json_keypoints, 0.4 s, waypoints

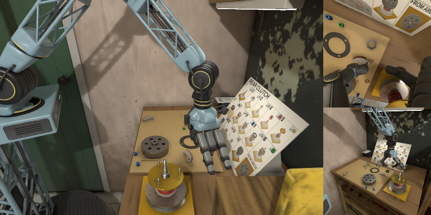R 659 -351 102, 1 -3 -100, -7 -100 3, 41, tips 0 -34 158, 30 122 159, 0 31 160, -30 125 157. Camera 329 -831 570, 31 83 -46, 93 -37 -4
{"arm": {"points": [658.4, -347.7, 221.9, 661.6, -320.9, 101.1, 657.1, -381.9, 102.9], "thumb": [0.0, -33.6, 158.0], "index": [30.3, 122.4, 159.1], "middle": [0.0, 31.0, 159.9], "ring": [-30.3, 125.1, 156.5]}}

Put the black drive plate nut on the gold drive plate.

{"arm": {"points": [705.9, -329.6, 159.7, 710.6, -304.4, 38.5, 701.0, -365.1, 41.1], "thumb": [0.0, -33.4, 158.1], "index": [30.3, 124.9, 156.7], "middle": [0.0, 31.3, 160.0], "ring": [-30.3, 124.8, 156.3]}}
